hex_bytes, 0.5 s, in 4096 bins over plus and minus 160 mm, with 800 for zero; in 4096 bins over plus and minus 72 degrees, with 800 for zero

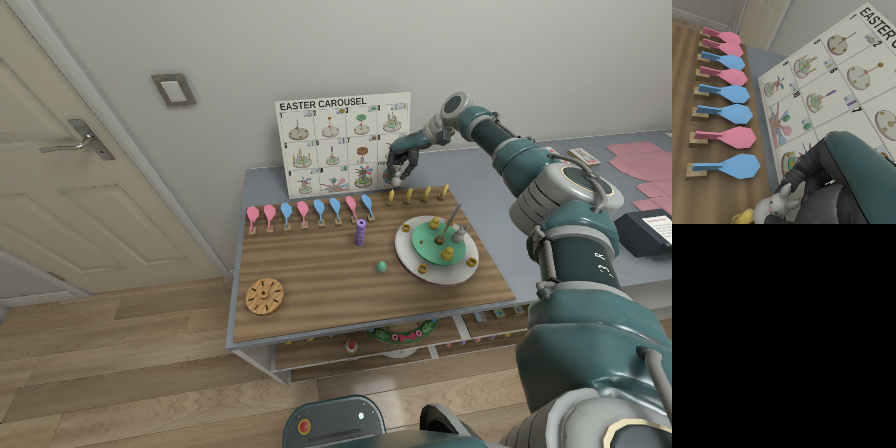R 181 488 572, -6 99 -13, -91 0 42, 5, tips 15 32 124, 16 59 125, 6 44 67, -10 40 59, -21 40 53. Base. Camera 619, 0 79 62, 100 0 0

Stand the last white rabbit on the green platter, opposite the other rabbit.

C474D58D58CA8052CDFFF80080080080080080080180E7E47F480B7F77FE8047F1800800800
